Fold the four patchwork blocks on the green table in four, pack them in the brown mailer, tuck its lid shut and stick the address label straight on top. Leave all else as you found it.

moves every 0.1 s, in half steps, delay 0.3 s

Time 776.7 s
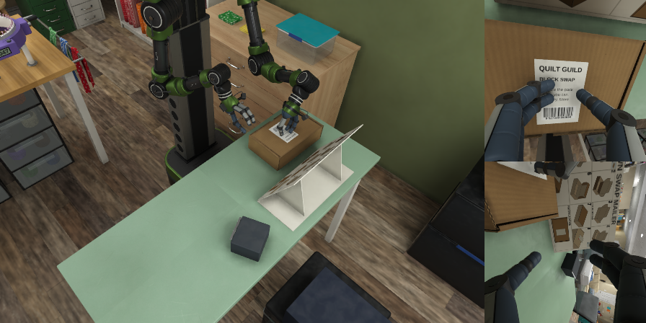C551 R514760512562544435530410468070t500456645i512543646m488543646e418761577 L558780526490599487428484432031t500525646i512477647m488477647e532754614

hold
hold
Li500494502
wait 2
L499506506m500496502
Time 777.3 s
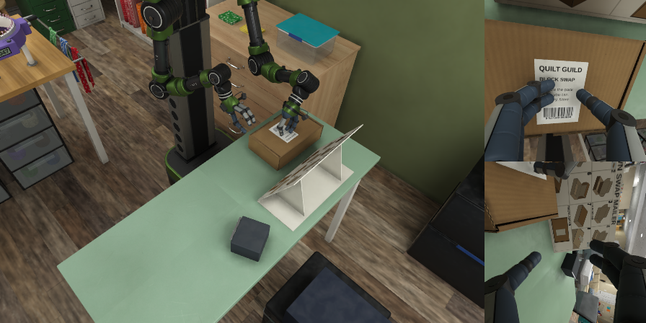C551 R515760512562544435530410468070t500456645i512543646m488543646e418761576 L558780526490599487428484432031t500525646i512477647m488477647e532754614

L497498510
L493492517504500497500
L486490524510500494500
L478490531516500488500
L470492534518500487500i500502499m500502499
L467498534516500488500i500505498m500503498
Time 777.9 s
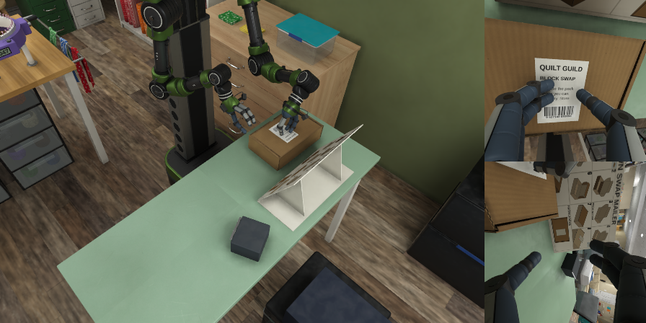C551 R515760512562544435530410468070t500456645i512543646m488543646e418761576 L558780527490599487428484432032t500525646i512475648m488476648e531754615

L468504533512500491500m500503498
L473508528i500503499m500502499
L481510522
R499500502 L488508514i500501500
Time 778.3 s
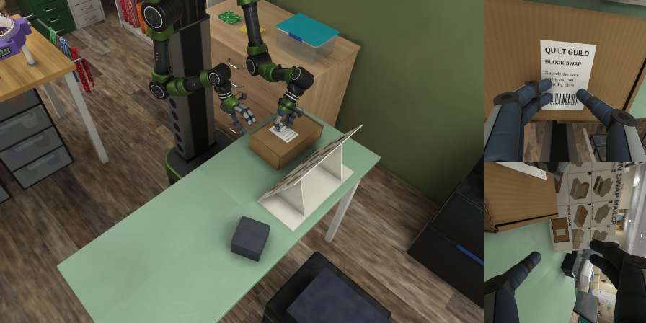C551 R515760512562544435530410468070t500456645i512543646m488543646e418761576 L554779532496600496428495431033t500525646i512474647m488475647e529755616

hold
hold
hold
hold
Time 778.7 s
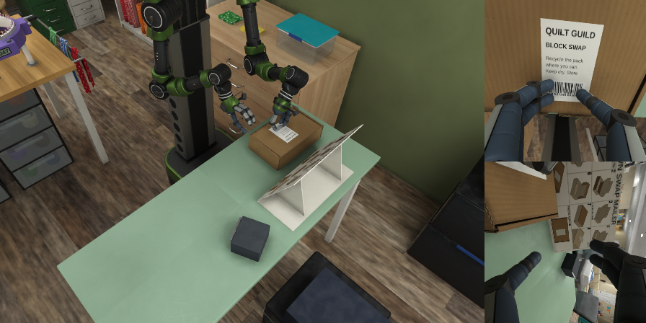C551 R515760512562544435530410468070t500456645i512543646m488543646e418761576 L551780535499600499428498431031t500525646i512476647m488477646e526757619

L499500502
L499502502
L499504502
L499508502
L499510502
L499514502
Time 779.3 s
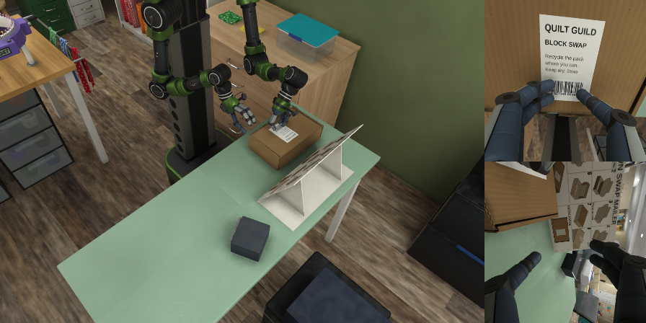C551 R515760512562544435530410468070t500456645i512543646m488543646e418761576 L551781536499600499427498431031t500525646i512477647m488477646e526757619

L499498502
hold
Lt500499500
hold
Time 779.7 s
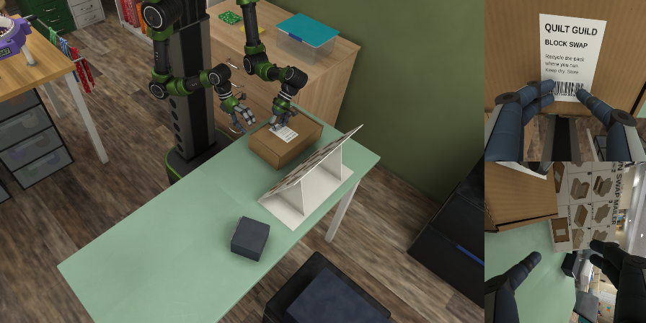C551 R515760512562544435530410468070t500456645i512543646m488543646e418761576 L551781536499600499428498431031t500525646i512477646m488477646e526757619

hold
hold
L499500502
L499506502
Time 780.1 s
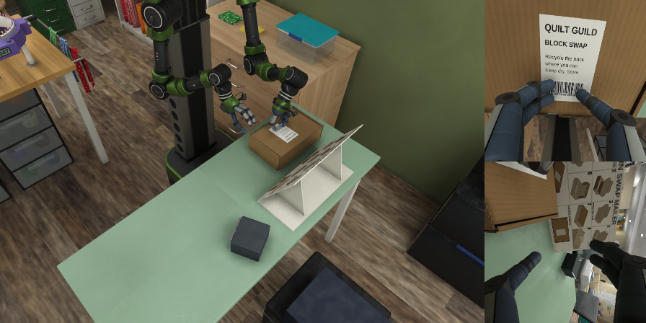C551 R515760512562544435530410468070t500456645i512543646m488543646e418761576 L551781536499600499428498431030t500524645i512477646m488477646e526757619

L500510500
L499514502
L497516501
L497514501
L498512499
L500510500t500501500i500500501
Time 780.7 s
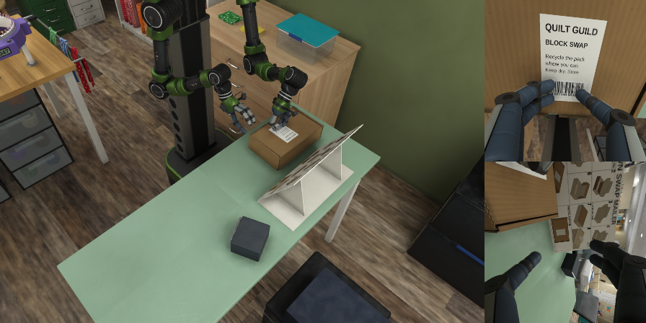C551 R515760512562544435530410468070t500456645i512543646m488543646e418761576 L551781536499600499428499431030t500524645i512477646m488477646e526757619

hold
Lm500500501
Li500500502
hold
L497510501i500499502
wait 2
R498498499t500499500i500501500m500501500 L497490501i500498501m500498500
R496496495498500499500t500497500i500503500m500503500 L498470499t500503500i500495501m500496500
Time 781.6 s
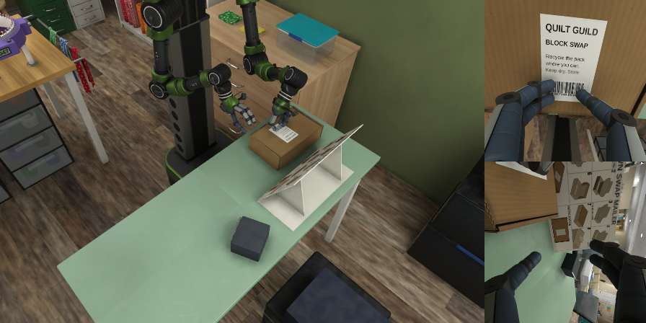C551 R515760512562544435530410468070t500456645i512543646m488543646e418761576 L551781536500600499428499431030t500524645i512477646m488477647e526757619

R493494492 L498452499i500495501m500496500
R491492491497500498500t500497500i500503500m500503500 L500442500496500503500t500504500i500496500m500496500
R489492491497500496500 L502446505493500501500t500503500i500497499m500497500
R489492491497500496500t500497500i500503500m500503500 L505454507491500500500t500504500i500497499m500497500
R490494490497500496500 L510460508491500500500t500504500i500496500m500496500
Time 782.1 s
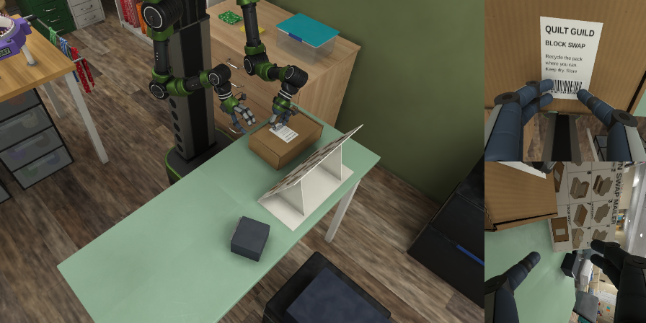C551 R515760511562544435530410469074t500454645i512545646m488545646e418761577 L551778535499600499427499431035t500526645i512474647m488474647e526756618

R490494490497500498500t500497500i500504500m500504500 L514466508491500500500t500504500m500496500
R489494487497500498500 L517470507490498501500t500504500i500496500m500495500
R488494489497500498500t500497500i500503500m500503500 L518474508490498501500t500504500i500496500
R488492489497500496500i500502500m500502500 L517476510490500501500t500505500i500495500m500495500
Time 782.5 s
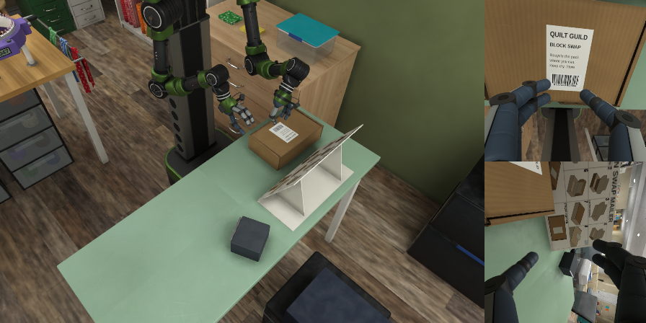C551 R513759509563542434529409470079t500451645i512547646m488547646e417761578 L551771536499600495427496431043t500531645i512470647m488471647e527756617

R490492490497500496500t500496500i500503500m500503500 L519478511491500500500
R491492488497500496500 L519480511491500500500t500505500i500495500m500495500
R489494487497500498500t500497500i500504500m500504500 L520480509491500500500
R489494487497500498500t500498500 L520482509491500500500t500505500i500494500m500495500
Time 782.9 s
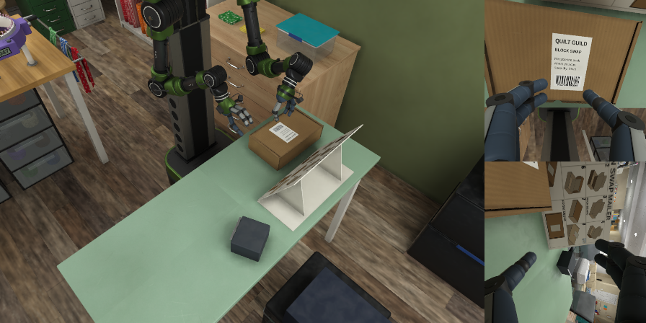C551 R511758507563540434528408471085t500448645i512551647m488551646e416761579 L554766537498599490428492431052t500535645i512466647m488466647e529756618

R489492487497500498500t500497500i500503500m500503500 L518482508491500500500i500496500
R489492487497500496500i500502500m500502500 L516482509491498500500t500505500i500494500m500494500
R488492489497500496500t500497500i500503500m500503500 L516480509491498500500i500496500m500496500
R488494489497500496500 L516480509491498500500t500505500i500495500m500494500
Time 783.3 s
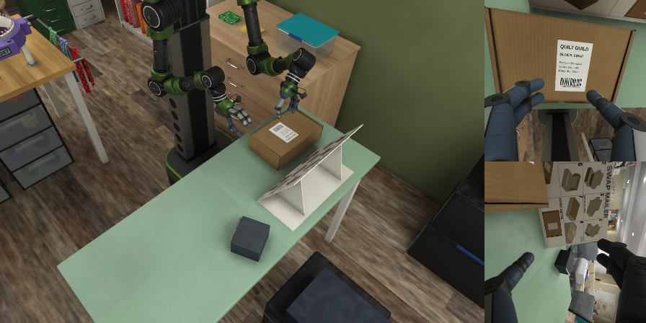C551 R510757505564538433526407473092t500445646i512554647m488554647e416760580 L558763538498599485428488432062t500540645i512461647m488461647e530756619

R488494489497502498500t500497500i500504500m500504500 L514480508493500501500m500496500
R489492487497500498500 L514482508493500501500t500506500i500495500m500495500
R489492487497500498500t500496500i500503500m500503500 L514480508t500504500
R487492486497500498500i500502500m500502500 L515480506494500499500t500505500i500494500m500495500
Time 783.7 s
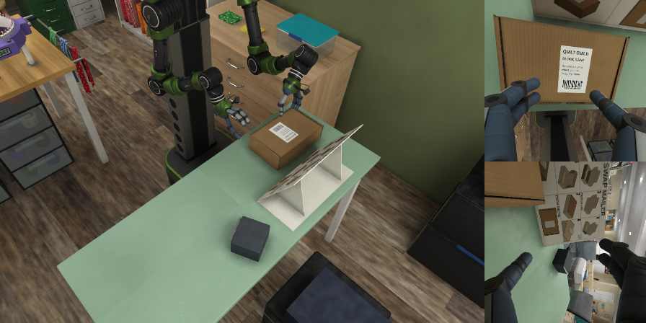C551 R508756503565536433525407474098t500442646i512557647m488557647e416760581 L560760539499598480428485432073t500545645i512456647m488456647e531756620

R488494489497500496500t500497500i500503500m500503500 L515480506494498499500t500504500
R488494489t500498500 L514482508494498499500t500505500i500494500m500494500
R489494487497500496500t500497500i500503500m500503500 L512482507493498501500t500504500
R487492486 L512482507t500505500i500495500m500494500
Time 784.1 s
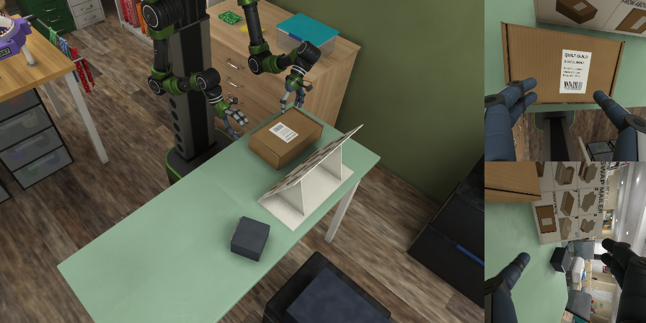C551 R507755500565534432524406476105t500438646i512560647m488560647e416760582 L563757540498597477428483432083t500551645i512451647m488451647e532756620

R487492486497500498500t500497500i500503500m500503500 L513484505495500502500t500504500i500496500
R487492486 L514484508496500500500t500505500i500495500m500495500
R487494486497502498500t500497500i500503500m500503500 L512484507493500501500t500505500i500496500m500496500
R489494487 L512484507t500505500i500495500m500495500
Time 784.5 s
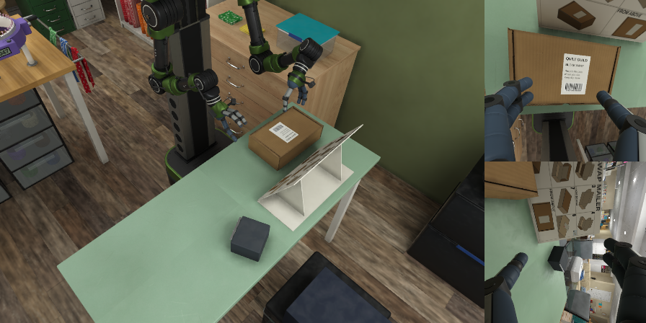C551 R505754498566532432522405477111t500435646i512563647m488563647e416760584 L565755541499596473429480432094t500556646i512445647m488445647e533756620

R486494488497500498500t500497500i500503500m500503500 L512484507493498501500t500505500i500495500m500495500
R486492488 L512486507t500505500i500495500m500495500
R487492486497500496500t500497500i500503500m500503500 L512486507494498499500t500505500i500495499m500495499
R487492486 L513486505494500499500t500504500i500496499m500496499
